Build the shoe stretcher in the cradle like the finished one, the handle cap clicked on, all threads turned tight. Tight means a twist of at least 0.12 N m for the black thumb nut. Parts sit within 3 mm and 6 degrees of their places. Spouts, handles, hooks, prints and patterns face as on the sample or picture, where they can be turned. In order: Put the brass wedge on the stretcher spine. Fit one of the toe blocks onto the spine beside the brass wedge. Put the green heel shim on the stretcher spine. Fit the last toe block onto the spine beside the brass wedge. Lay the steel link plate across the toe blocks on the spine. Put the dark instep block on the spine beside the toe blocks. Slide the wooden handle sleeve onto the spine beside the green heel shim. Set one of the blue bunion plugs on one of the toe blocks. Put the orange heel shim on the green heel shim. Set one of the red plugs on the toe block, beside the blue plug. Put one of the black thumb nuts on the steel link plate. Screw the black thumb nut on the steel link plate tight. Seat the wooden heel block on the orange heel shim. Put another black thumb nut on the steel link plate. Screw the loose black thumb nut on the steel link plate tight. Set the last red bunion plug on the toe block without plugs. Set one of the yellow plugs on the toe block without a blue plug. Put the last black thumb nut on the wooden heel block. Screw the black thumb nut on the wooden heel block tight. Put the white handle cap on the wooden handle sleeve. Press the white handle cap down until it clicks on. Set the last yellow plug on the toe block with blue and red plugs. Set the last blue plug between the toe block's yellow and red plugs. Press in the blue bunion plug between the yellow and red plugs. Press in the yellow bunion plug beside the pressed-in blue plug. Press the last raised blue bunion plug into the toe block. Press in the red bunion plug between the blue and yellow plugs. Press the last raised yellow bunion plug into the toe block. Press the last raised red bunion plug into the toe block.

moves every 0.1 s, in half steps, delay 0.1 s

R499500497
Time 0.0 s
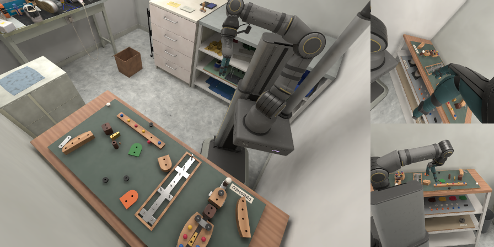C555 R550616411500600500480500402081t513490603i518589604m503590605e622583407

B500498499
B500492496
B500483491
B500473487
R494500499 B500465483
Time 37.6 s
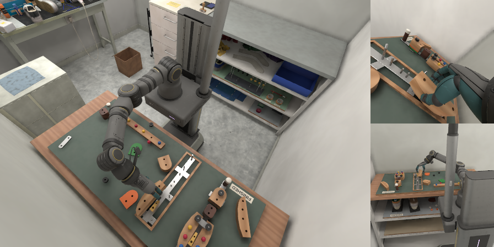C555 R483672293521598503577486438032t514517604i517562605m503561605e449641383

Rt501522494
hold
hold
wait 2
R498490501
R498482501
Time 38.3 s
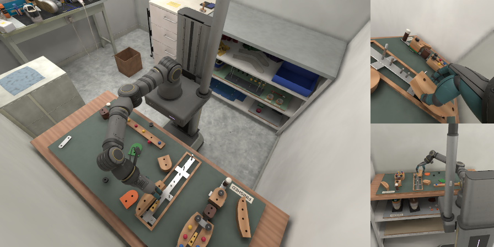C555 R483672293521598503577486438032t514517604i517562605m503561605e449641383

R500472500
R500466500
R498466501
R499472503e503494498
R499482503
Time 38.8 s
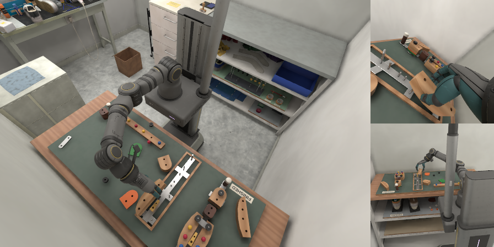C555 R483666293521598503577486438032t513517604i517562605m503562605e450638383

hold
hold
hold
R500502500497500507500
R503504501495498515500
R506504501492496522500
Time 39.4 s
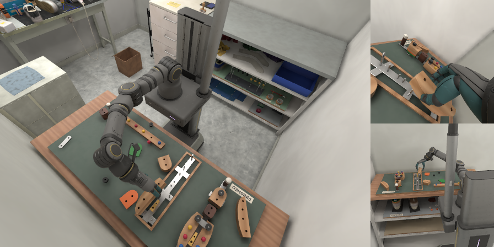C555 R483665293520598503577486438032t513517604i517562605m503562605e451638383

R506504501492492524500
R506504501492492524500
R506506501492492522500
R504506502495494515500
R501508502
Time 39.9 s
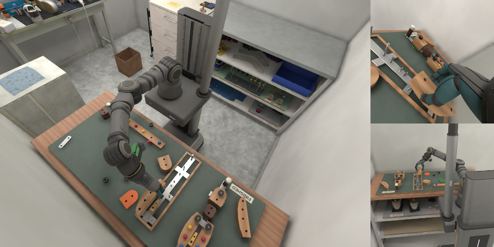C555 R484666293502600498582497443032t513517604i517562605m503562605e450635383

R498510501
R498512501
R498514501
R498516501
R498518501
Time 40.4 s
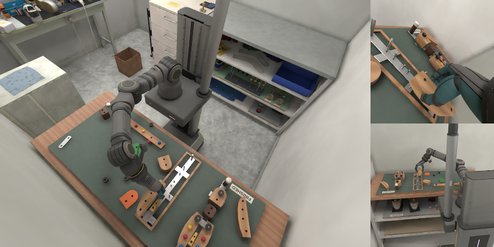C555 R484669293499600497583499444032t513517604i517562605m503562605e450635383

R499520503
R501520502500498500500
R500520500500496500500
R500516500
R498512501
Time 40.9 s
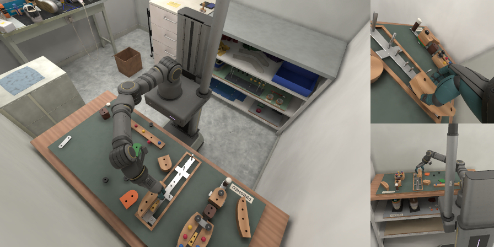C555 R484674293499600497583499445032t513517604i517562605m503562605e450637383

R499506503
hold
hold
hold
R499496503498498501500
R499496503497498502500
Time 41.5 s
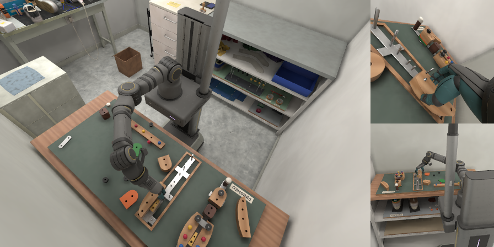C555 R484676293499600497584499445032t513517604i517562605m503562605e450638383

R499498503
R501502502
R501504502
R500504500
R498504501
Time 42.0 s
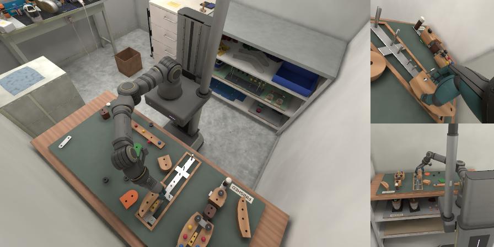C555 R484676293498600496584499446032t513517604i517562605m503562605e449638384

R498504501
R498506501e501512497
R498508501
R498508501
R498506501
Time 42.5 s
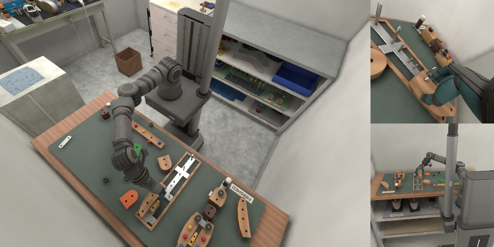C555 R484678293498600496584499446032t513517604i517562605m503562605e449640384

R498504501
R500502500
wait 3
R498500501t502517496i500490498m500493498
Rt501506499i500497499m500498499
Rt500499500i500501500m500501500
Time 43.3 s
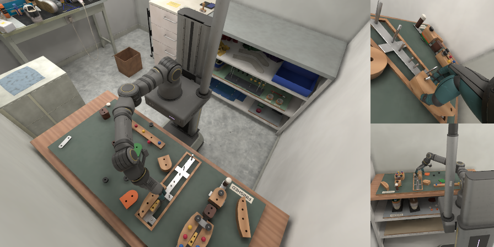C555 R484679293498600496584499446032t513517604i517562605m503562605e449641384

Rt500499500i500501500m500501500
Rt500498500i500502500m500502500
Rt500498500i500502500m500502500
Rt500494500i500505500m500506500
Rt499495500m500505500
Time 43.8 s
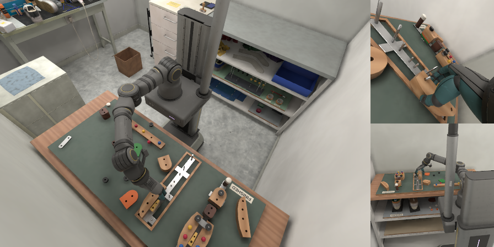C555 R484679293498600496584499446038t514514604i517565605m503564605e449641384

Ri500503500
Rt499499500
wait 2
R498494501
R498484501
R498470501
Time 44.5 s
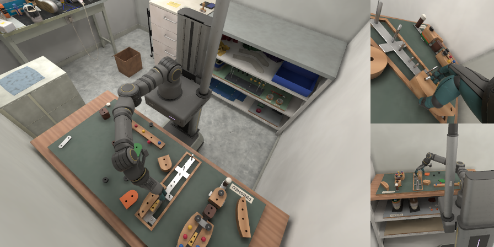C555 R484679293498600496584499446047t513509604i518569605m503569605e449641384

R501454502
R501444502
R498444501
R498454501
R498472501
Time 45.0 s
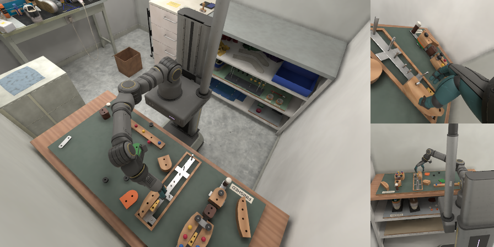C555 R484669293498600496584499446047t513509604i518569605m503569605e450636383

hold
hold
hold
R496498505t500498500i500503500m500502500
R491498513499498498500t500492500i500508500m500508500
R480500535501492497500
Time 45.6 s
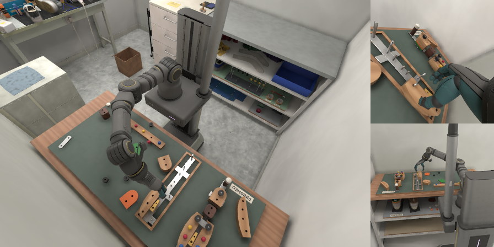C555 R484666294498600496584499446049t513509604i518570605m503570605e451634383

R464502559503488498500e449514543
R446510585503482498500e432522561
R432520606503478498500e424528578
R426532617505474497500e428536587
R424540623505472497500e435540592
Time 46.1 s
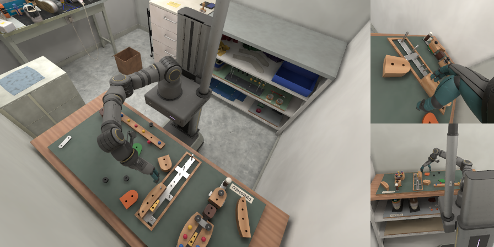C555 R474669310500600497590498457062t513502604i518576605m503577605e439637394

R424546623506472498500e447540594
R427548619506474498500e456536595
R436544603506478498500e469532582
R447538584505480497500e480528565
R465526556
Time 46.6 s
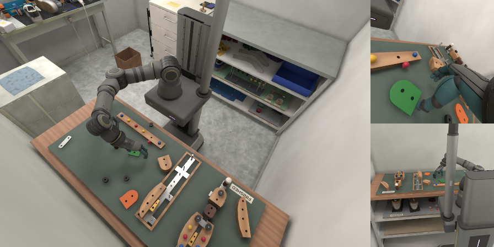C555 R458679336502600500597498475062t513502604i518576605m503577605e427646414

R480518532503492501500
hold
R498502504
R498500501
hold
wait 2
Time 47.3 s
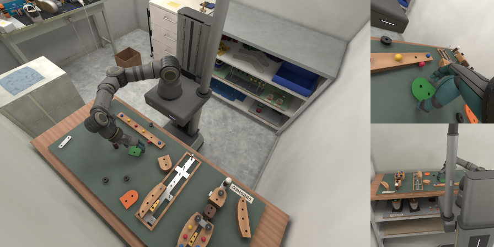C555 R455682342502600502598498479062t513502604i518576605m503577605e425648420

hold
hold
R502500499
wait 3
R497506499
R497512499502500499500
R497516499
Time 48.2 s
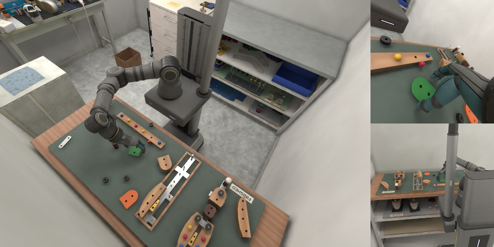C555 R455682341502600502598498479062t513502604i518576605m503577605e425648420

R499514498
R500510500
R500508500
R498504501
hold
